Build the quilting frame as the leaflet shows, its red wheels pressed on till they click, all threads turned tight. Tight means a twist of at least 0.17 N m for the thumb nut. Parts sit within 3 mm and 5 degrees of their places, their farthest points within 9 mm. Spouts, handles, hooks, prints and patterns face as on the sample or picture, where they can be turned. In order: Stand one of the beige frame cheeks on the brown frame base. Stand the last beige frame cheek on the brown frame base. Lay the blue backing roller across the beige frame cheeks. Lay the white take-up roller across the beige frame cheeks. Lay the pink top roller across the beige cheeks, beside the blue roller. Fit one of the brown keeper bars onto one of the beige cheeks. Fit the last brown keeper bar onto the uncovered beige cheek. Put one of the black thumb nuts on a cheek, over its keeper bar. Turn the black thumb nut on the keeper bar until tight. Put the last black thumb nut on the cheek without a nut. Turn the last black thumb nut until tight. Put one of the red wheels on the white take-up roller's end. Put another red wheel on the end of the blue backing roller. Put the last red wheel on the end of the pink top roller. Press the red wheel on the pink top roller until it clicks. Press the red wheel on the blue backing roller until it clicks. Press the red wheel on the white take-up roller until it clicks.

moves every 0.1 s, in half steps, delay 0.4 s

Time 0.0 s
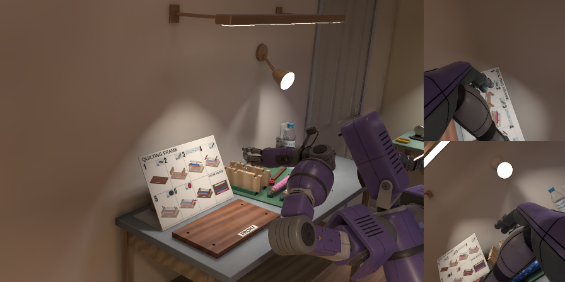C518 R665648677408514463461466586096t515488623i521606624m504606625r487607622e750710641 L546615603470501596592472529096t515512623i521394624m504394625r487393622e557641504

hold
R500498500 L500496500
R500490500e494496504 L500490498e504488496
R502478498e490488505 L502480498e506476494
R502468498e490478505 L502470498e507466492
R500460498e492468505 L500460500e509456493
R500450500e493458508 L500450498e513448493
R500442500502500500500e495450510 L500442498e515442491
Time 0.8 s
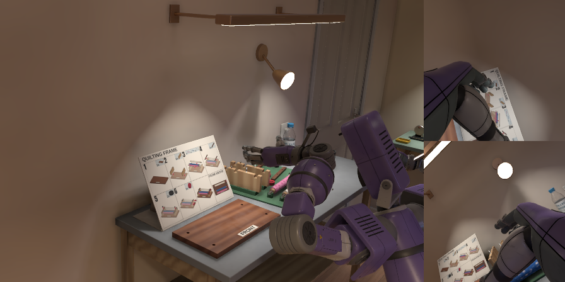C518 R665645677408514463461466585096t515488623i521606624m504606625r487607622e749709642 L546613602470500596592472528096t515512623i521394624m504394625r487393622e558639504

R500446500e497452508 L500446500502500500500e513446493
R500454500e498458504 L500454500e510450495
R500456500e496462502 L500456500e508454495
R500454500e496460502 L502454498e508450495
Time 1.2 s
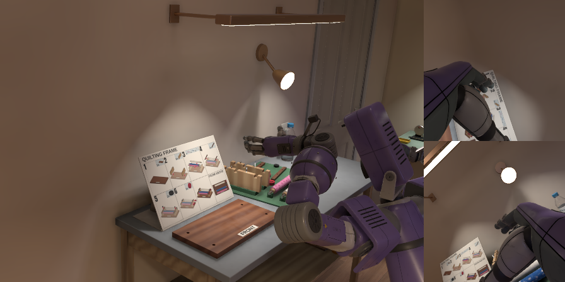C518 R665635677408514463461466585096t515488623i521606624m504606625r487607622e748701643 L546603602471500596592472528096t515512623i521394624m504394625r487393622e560629502

R500454500e496458502 L500454498e508450495
R500454500e498458500 L500454500e508450495
R500454498e498456502 L500452500e510448495
R500454498e498458500 L502454500e509450493
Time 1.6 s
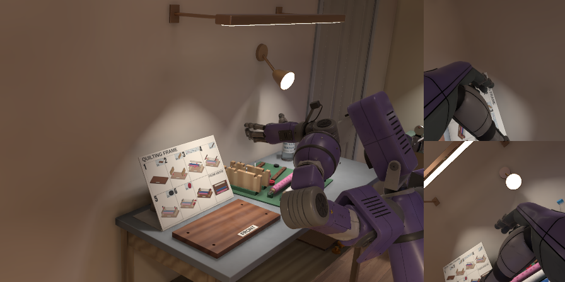C518 R665626677408514463461465585096t515488623i521606624m504606625r487607622e747692644 L547593602470500596592472528096t515512623i521394624m504394625r487393622e562618501

R502452500e498456500 L502454498e509450493
R500456500e496460498 L500458498e509452493
R500454500e496458498 L500454498500500502500e509448493
R500456500e496458496 L500454498e509446493
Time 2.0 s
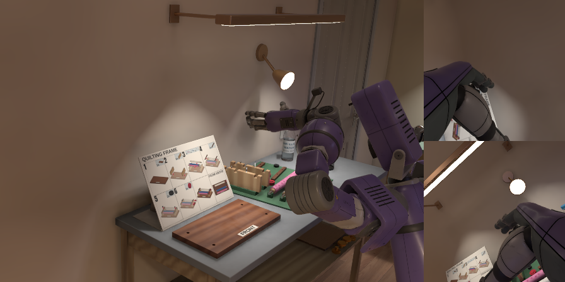C518 R665616676408514463461465585096t515488623i521606624m504606625r487607622e747683645 L547583602470499596592472528096t515512623i521394624m504394625r487393622e564608500

R502452500502500502500e496454496 L502450498e511442491
R502452498e496456496 L502452498e513440491
R500454498e496456496 L500456500e513442491
R500456500e496454496 L500456500e513442491
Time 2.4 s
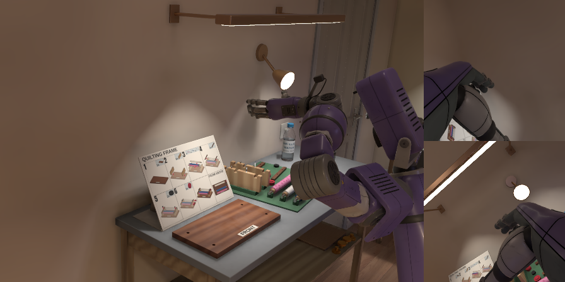C518 R666606676408514463461465585096t515488623i521606624m504606625r487607622e746674644 L547574601471499596592473528096t515512623i521394624m504394625r487393622e566597498

R500458500e496454494 L500456500e513442489
R500460500e497456492 L500460500e513442489
R500462500e495456492 L498462500e515438489
R498472502498500498500e495462488 L498470502e513440491
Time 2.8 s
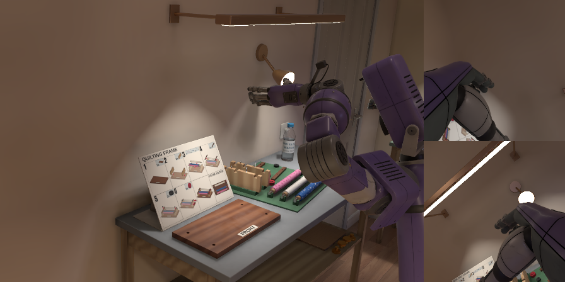C518 R666597676408513463461464585096t515488623i521606624m504606625r487607622e745664644 L547564601471499596592473528096t515512623i521394624m504394625r487393622e568585496

R498480504e495468486 L498478506e513444493
R498490506498500498500e497480490 L495492508498500498500e506462498
R498502506 L495504508e502484502
R498504504
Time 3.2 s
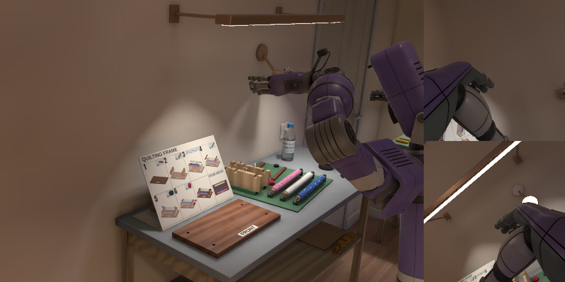C518 R666589676408514463461465585096t515488623i521606624m504606625r487607622e744656642 L547556601470499596592473528096t515512623i521394624m504394625r487393622e571572494

R500498500500502500500 L500498498500500500500
L502494496
R500496496500500500500
R500498498 B500501501
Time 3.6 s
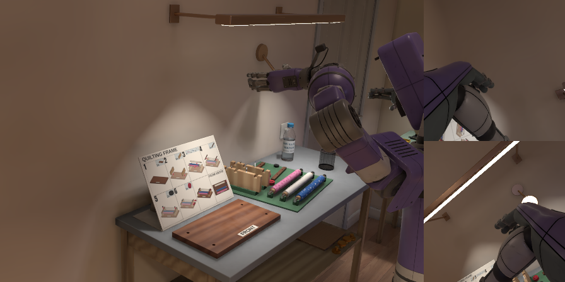C518 R665589677408514463460466585096t515488623i521606624m504606625r487607622e743654640 L546557603470501596592472529096t515512623i521394624m504394625r487393622e572567495

B503504508
B507510518
B511516531
B515523542
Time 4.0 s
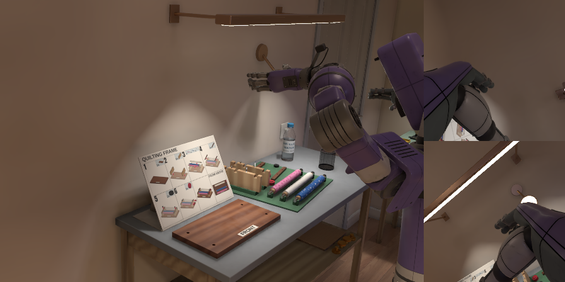C518 R665589677408514463460467586096t515488623i521606624m504606625r487607622e744654640 L546556603470501595592472529096t515512623i521394624m504394625r487393622e572567494

B518529553
B520533559
B522537566
B523538569
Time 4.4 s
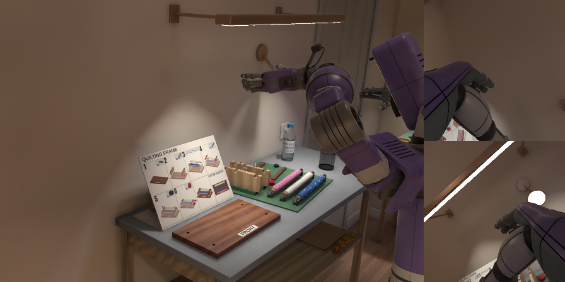C518 R649589677411514456454466582096t515488623i521606624m504606625r487607622e730654646 L536556593463501593589472536096t515512623i521394624m504394625r487393622e570567487

B524539572
B523539571
B522537568
B520534562
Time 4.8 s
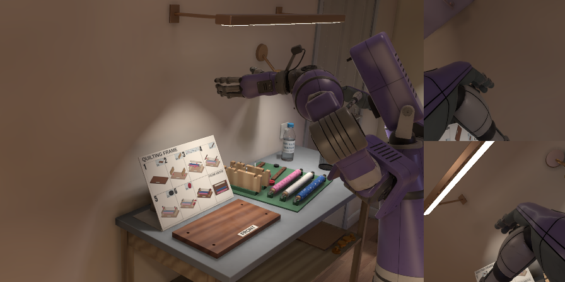C518 R611589671421514441440466573096t515488623i521606624m504606625r487607622e696654656 L515556569447501585581472551096t515512623i521394624m504394625r487393622e568567471

B518530555
B515525545
B512519534
B508512523
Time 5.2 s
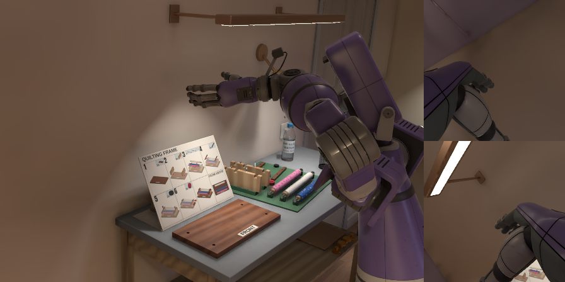C518 R572589657434514426427466559096t515488623i521606624m504606625r487607622e659653659 L497556538432501573570472566096t515512623i521394624m504394625r487393622e569567452

B504505511
hold
hold
hold
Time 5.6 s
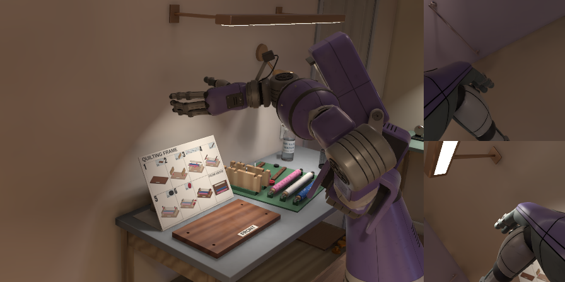C518 R552589646442514420421466551096t515488623i521606624m504606625r487607622e638653657 L490556520424501565563472573096t515512623i521394624m504394625r487393622e570567442

hold
hold
hold
hold
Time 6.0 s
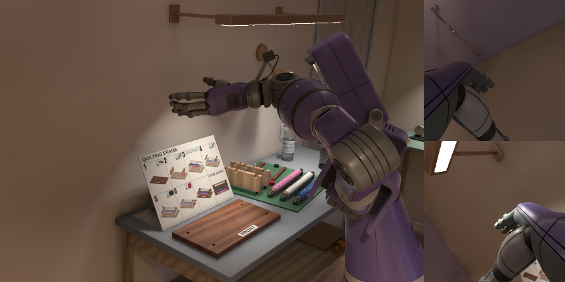C518 R552588647442514420421466551096t515488623i521606624m504606625r487607622e638654657 L491556520424501565562472573096t515512623i521394624m504394625r487393622e571567442

hold
hold
R498494496496498500500
R497486492488496501500 L500500500
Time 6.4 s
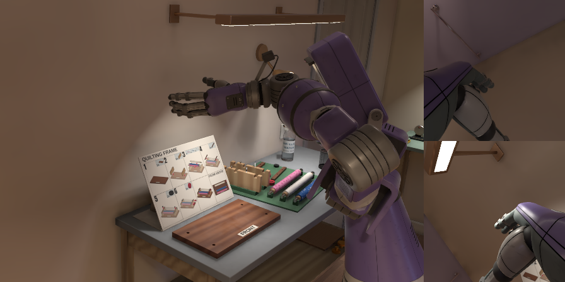C518 R552589646442514420421466551096t515488623i521606624m504606625r487607622e638654657 L491556520424501565562472573096t515512623i521394624m504394625r487393622e571567442

R495478488480492501500
R491472483474488502500e494492506
R490464479468486502500e495488508
R490458475460484499500e493486510
R490452473452480498500e489486509
